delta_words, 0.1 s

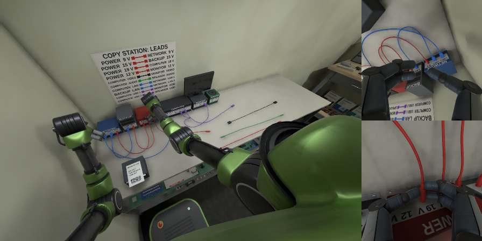R -202 722 582, -30 95 -10, -84 -31 -45, 5, tips 0 -10 127, 12 12 131, -12 12 131. L -446 555 349, 7 95 29, -97 0 26, 21, tips 0 20 129, 12 -19 131, -12 -18 130. Base. Head -24 50. Camera 1601, 0 77 64, 100 0 0

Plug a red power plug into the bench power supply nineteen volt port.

R away 1 close 5t500506497i500494496m500493496 L right 22 down 11 away 5 tipnear 2 cw 6 tipleft 1 open 1t500500499i500500500m500500500 B500500500
